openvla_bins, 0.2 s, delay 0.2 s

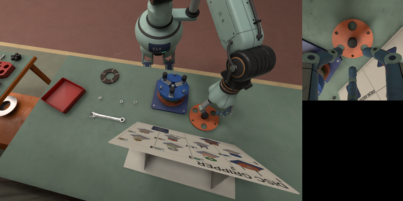R 238 29 559, 1 47 88, -19 87 -46, 46, tips 0 -31 147, 26 16 146, -27 15 147. Base. Camera 614, -2 -48 -88

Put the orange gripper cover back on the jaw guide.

128 131 135 128 128 128 82 128 128 128 128 128 128 128 128 128 128 128 128
